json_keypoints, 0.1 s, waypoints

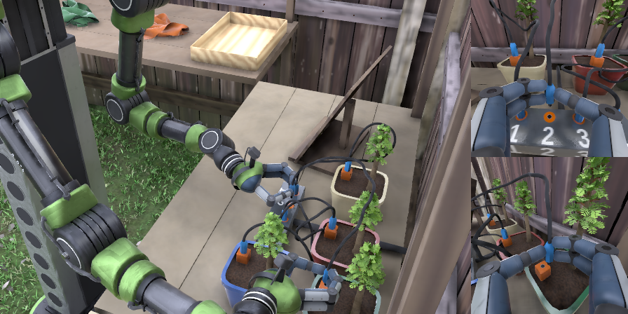R 725 -80 163, 53 84 -11, 85 -52 11, 8, tips 0 -13 128, 12 12 131, -12 12 131. L 544 171 90, 97 23 -12, 22 -97 -9, 8, tips 0 14 129, 12 -12 130, -12 -11 130. Base. Camera 857 -637 831, -41 69 -60, 86 51 0
{"right": {"points": [661.4, -181.4, 176.3, 712.9, -73.1, 161.8, 736.3, -87.3, 164.7], "thumb": [0.0, -13.0, 127.6], "index": [11.5, 11.7, 130.5], "middle": [-11.5, 11.6, 130.8]}, "left": {"points": [427.5, 143.5, 104.2, 546.6, 157.0, 88.7, 540.5, 184.4, 91.2], "thumb": [0.0, 13.9, 128.8], "index": [11.5, -11.8, 129.7], "middle": [-11.5, -10.9, 130.2]}, "base": [0.0, 0.0, 0.000]}

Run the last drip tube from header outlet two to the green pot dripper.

{"right": {"points": [657.9, -164.3, 173.7, 712.8, -57.9, 161.4, 729.7, -68.2, 163.6], "thumb": [0.0, -5.2, 123.4], "index": [11.5, 4.6, 127.1], "middle": [-11.5, 3.5, 126.6]}, "left": {"points": [427.0, 143.8, 104.9, 545.2, 160.8, 89.6, 540.9, 180.3, 91.4], "thumb": [0.0, 5.7, 124.5], "index": [11.5, -5.1, 125.9], "middle": [-11.5, -3.3, 126.2]}, "base": [0.2, -0.5, 0.000]}
